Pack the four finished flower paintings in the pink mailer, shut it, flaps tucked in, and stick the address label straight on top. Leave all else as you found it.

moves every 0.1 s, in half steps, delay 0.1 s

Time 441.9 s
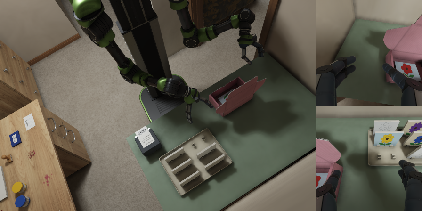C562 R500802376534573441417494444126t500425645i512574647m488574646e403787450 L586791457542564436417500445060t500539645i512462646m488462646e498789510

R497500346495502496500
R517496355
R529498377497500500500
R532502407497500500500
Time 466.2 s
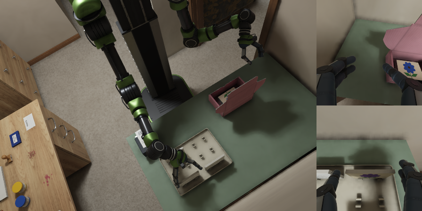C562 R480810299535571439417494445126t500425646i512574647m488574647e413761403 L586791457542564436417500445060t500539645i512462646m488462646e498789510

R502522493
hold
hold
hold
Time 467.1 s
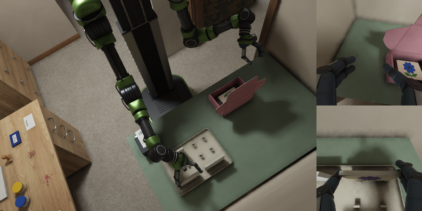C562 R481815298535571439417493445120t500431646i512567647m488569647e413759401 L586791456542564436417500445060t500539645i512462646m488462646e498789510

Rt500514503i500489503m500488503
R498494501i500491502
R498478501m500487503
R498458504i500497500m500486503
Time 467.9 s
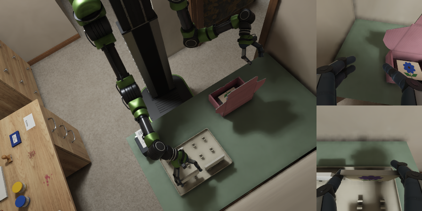C562 R482803302535571439417494445110t500436647i512556650m488569647e412765407 L586791456542564436417500445060t500539645i512462646m488462646e498789510

R516420632
R519428642
R527438649503500500500
R531446651504500502500
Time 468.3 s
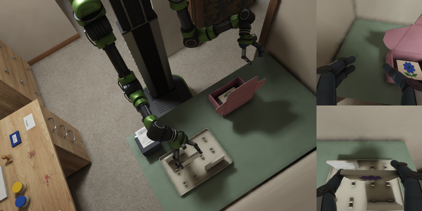C562 R485789325535571438417493445110t500436647i512557650m488569647e410776423 L586791457542564436417500445060t500539645i512462646m488462646e498789510

R536456651505500504500
R543464651508500504500
R551472650508500504500t500509501m500485503
R558478650509500505500
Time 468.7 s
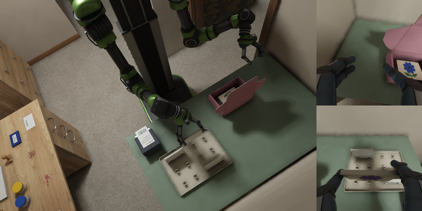C562 R492781352533573441417494445110t500436647i512557650m488569647e411782435 L586791457542564436417500445060t500539645i512462646m488462646e498789510

R565488647509498505500
R573494643509498505500
R581502637511500504500
R587506632511500504500
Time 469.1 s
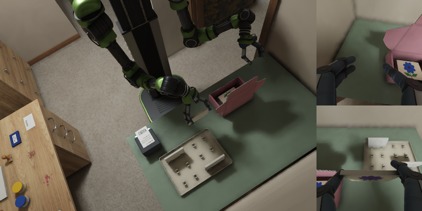C562 R504780378531578445417493445110t500436647i512557650m488569647e416783444 L586791457542564436417500445060t500539645i512462646m488462646e498789510

R595512626511500504500
R600518623511500504500
R606522615511500504500
R610526610509498505500
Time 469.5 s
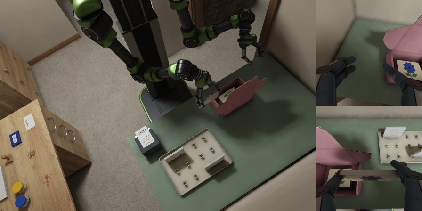C562 R522783400528582450417494445110t500436647i512557650m488569647e425780449 L586791457542564436417500445060t500539645i512462646m488462646e498789510

R609530598509498505500
R603532587508498504500
R581534566507500502500
R557530544506500501500
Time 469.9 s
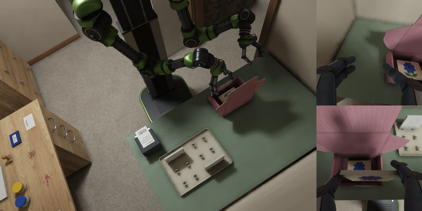C562 R541789418525586454417494444110t500436647i512556650m488569647e437774453 L586791457542564436417500445060t500539645i512462646m488462646e498789510

R530520522
hold
hold
hold
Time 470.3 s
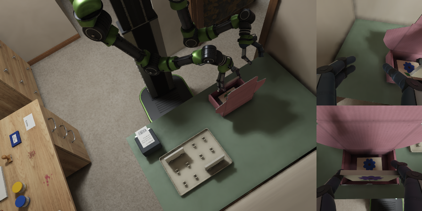C562 R547792422524587456417495444110t500436647i512556650m488569647e439773454 L586791457542564436417500445060t500539645i512462646m488462646e498789510

hold
R499520498503500500500
R500544497504500502500
R500564497507500502500
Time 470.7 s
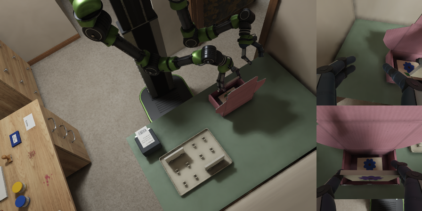C562 R547794422524587457417495444110t500436647i512557650m488569647e439773454 L586791457542564436417500445060t500539645i512462646m488462646e498789510

R500568497507500502500
R500558497505500504500
R500544497i500499500m500484503
R506530488499500498500
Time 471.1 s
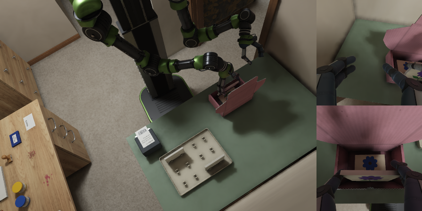C562 R548806421522589460417495444110t500436647i512556650m488569647e439773453 L586791457542564436417500445060t500539645i512462646m488462646e498789510

R512524476495500496500
R516522468494500495500
R514526466492500496500
R516530468492498496500
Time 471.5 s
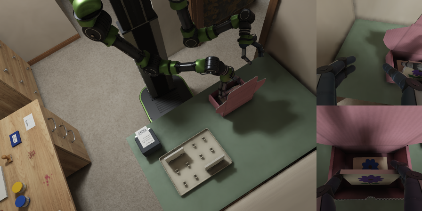C562 R551810416524587458417495444109t500436647i512556650m488569646e440772451 L586791457542564436417500445060t500539645i512462646m488462646e498789510

R514534472492498496500
R512536476494500495500
R510540480494500495500
R508540484
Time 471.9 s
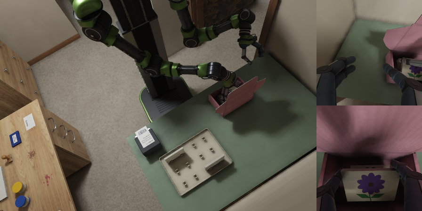C562 R553817411526585454417495444109t500436647i512556650m488568646e441771450 L586791457542564436417500445060t500539645i512462646m488462646e498789510

R505538486
R501526492499500498500t500511501i500498499m500482503
hold
R497502500499500498500
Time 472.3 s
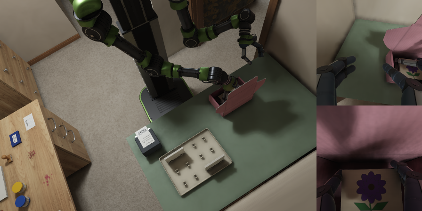C562 R555823409526584453417495444108t500436646i512555649m488568646e442770449 L586791457542564436417500445060t500539645i512462646m488462646e498789510

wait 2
Rt500508502i500501500m500486503
R498498501t500503501i500501500m500495501
Rt500499500m500501500
R498496501t500498500i500502500m500502500
Rt500497500i500504500m500503500
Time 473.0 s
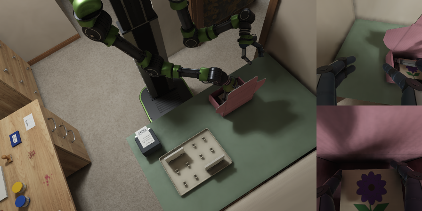C562 R555823409527584452417495444111t500435646i512555649m488571646e442770449 L586791457542564436417500445060t500539645i512462646m488462646e498789510

Rt500496500i500505500m500503500
Rt500492500i500514500m500503501
Rt500493500i500514499
Ri500512498
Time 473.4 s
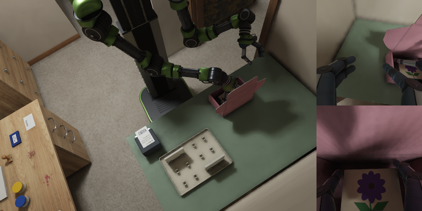C562 R555823409527584452417495444126t500427646i512568649m488575646e442770449 L586791457542564436417500445060t500539645i512462646m488462646e498789510

Rt500498500
hold
Ri500502499
R497494502
R494476505
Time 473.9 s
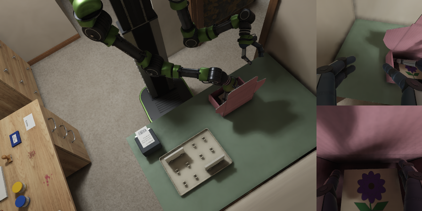C562 R555823409527584452417495444126t500425646i512574647m488574647e442770449 L586791457542564436417500445060t500539645i512462646m488462646e498789510

R492456509
R488434514
R481420517499498498500
R447416513493484491500
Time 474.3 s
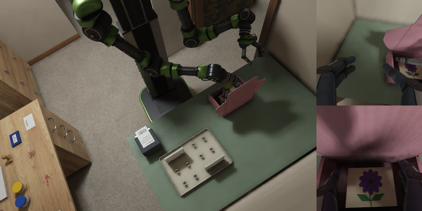C562 R553813411527584452417495444126t500425646i512574647m488574647e440772451 L586791457542564436417500445060t500539645i512462646m488462646e498789510

R408420508485468481500
R371430486482458476500
R356436464482454473500
R357442449483460475500
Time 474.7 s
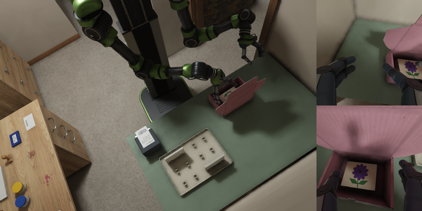C562 R535800409548574454431499427126t500425646i512574647m488574647e418783453 L586791457542564436417500445060t500539645i512462646m488462646e498789510

R367446449484466479500
R389456462489476486500
R416468476493484491500
R449482489496492495500
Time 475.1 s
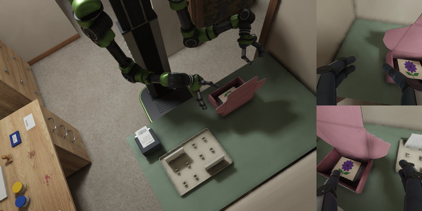C562 R514791402563565458445500416126t500425646i512574647m488574647e403788454 L586791457542564436417500445060t500539645i512462646m488462646e498789510

hold
hold
hold
R497500500
hold
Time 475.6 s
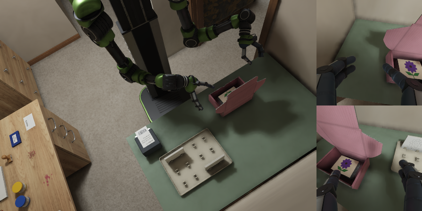C562 R512791401564564459446500416126t500425646i512574647m488574647e401788455 L586791457542564436417500445060t500539645i512462646m488462646e498789510

hold
R494500499
hold
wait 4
R497498500 L496498498 B499501500
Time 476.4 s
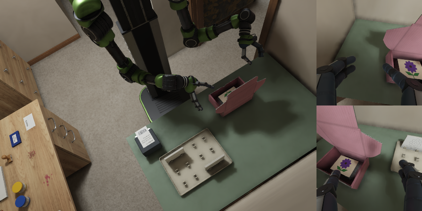C562 R511791401564564459446500416126t500425646i512574647m488574647e401788455 L586791457542564436417500445060t500539645i512462646m488462646e498789510

R498498497 L495498496 B498502499
R496498495 L495498496 B498503499
R495498494 L495498496 B497503499
R494498489500498500500 L494498492 B496504499
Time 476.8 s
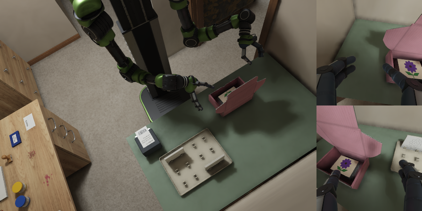C562 R512791401564564458446500416126t500425646i512574647m488574647e401788456 L586791457542565436417500445060t500539645i512462646m488462646e498789511

R493498488 L493498491 B496505499
R492498486 L491496489 B495505499
R493500485 L492498486500498500500 B494506498
R493498485 L489498486 B494507498
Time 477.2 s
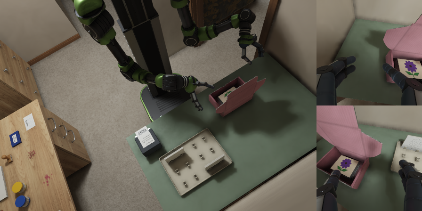C562 R511791401564565459446500416126t500425646i512574647m488574647e403788458 L586791457542565436417500445060t500539645i512462646m488462646e499789514

R492498483 L489498486 B494507498
R492498481499498498500 L490498485 B493507498
R490498477 L488498481 B492508498
R488498479 L487498480 B492509498
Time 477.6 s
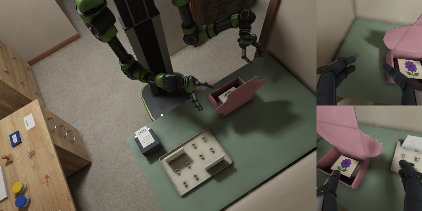C562 R512791401565564459446500416126t500425646i512574647m488574647e405788461 L586791457542565436417500445060t500539645i512462646m488462646e499790517

R490498477 L487498480500498500500 B492510497
R490500475 L488498479 B491510497
R489500473 L487498477 B490510497
R487498472500498500500 L487498477 B490511497
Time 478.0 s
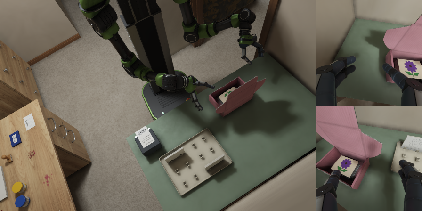C562 R511791401565564458446500416126t500425646i512574647m488574647e407787465 L586791457542565437417500445060t500539645i512462646m488462646e501790522

R487496472 L486496476499498498500 B490511497
R489498470 L485498476 B490511497
R489500470 L484498471 B489512497
R487500469500498500500 L483498473 B489512497
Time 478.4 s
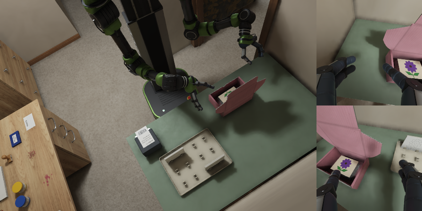C562 R511791401565564458446500416126t500425646i512574647m488574647e411787468 L586791457542564436417500445060t500539645i512462646m488462646e502790527

R487498469 L484498474500498500500 B489512497
R487498469 L484498474 B489512496
R486498467500498500500 L484498472 B488513496
R486498468 L484498472 B488513497
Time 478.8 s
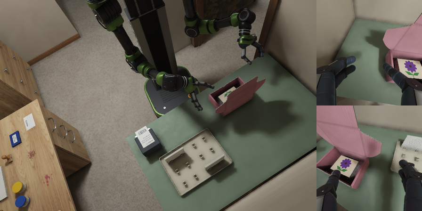C562 R511791401565564459446500416126t500425646i512574647m488574647e414786472 L586791456542565436416500445060t500539645i512462646m488462646e504790533

R489498468 L484498472498498501500 B488513497
R489498468 L484498472 B489513496
R488498468500498500500 L484498472 B489513496
R487498466 L484498472 B488512497
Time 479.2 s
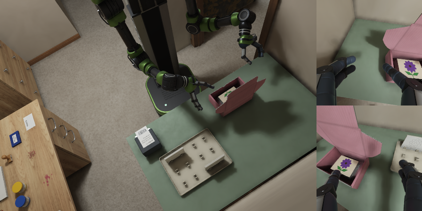C562 R511791401565564458446500416126t500425646i512574647m488574647e418785475 L586791456542565436416500445060t500539645i512462646m488462646e507790539

R487498466 L484498472499498498500 B488512497
R485498471 L482498473 B489512497
R487498469500498500500 L483498475 B489512496
R489500470 L486498472500498500500 B489512497
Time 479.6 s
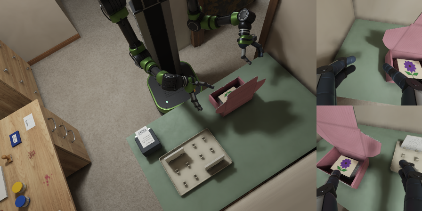C562 R511791401565564458446500416126t500425646i512574647m488574647e421783478 L585791456542564436416500445060t500539645i512462646m488462646e510790544

R488500471 L486498472 B490512497
R488498471 L486498475 B490511497
R489498472 L486498475 B490510497
R487498474500498500500 L486498478 B490510497
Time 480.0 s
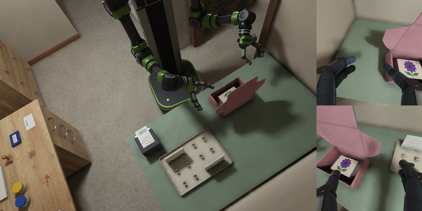C562 R511791401564564458446500416126t500425646i512574647m488574647e424782481 L585791456542565436416500445060t500539645i512462646m488462646e513790549

R489498475 L486498478500498500500 B491510497
R490498477 L487498479 B491510497
R493498477 L488498481 B492509498
R491498478 L490498482 B492508498
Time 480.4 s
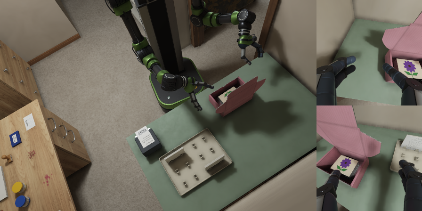C562 R511791401564564458446500416126t500425646i512574647m488574647e426780483 L585791456542565436416500445060t500539645i512462646m488462646e516790553

R491498478500498500500 L490498483 B493508498
R489498483 L489498483 B494508498
R491498484 L491498487499498499500 B494507498
R494498484 L492498488 B494506498
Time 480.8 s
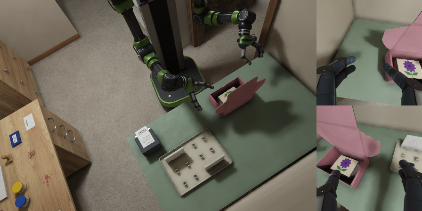C562 R511791401565564459446500416126t500425646i512574647m488574647e428779484 L585791456542565436416500445060t500539645i512462646m488462646e519790555

R493498487 L491498490 B495505498
R493498490 L492496491500500500500 B496504499
R493500490 L493498490 B496504499
R495498491 L495498491 B497503499
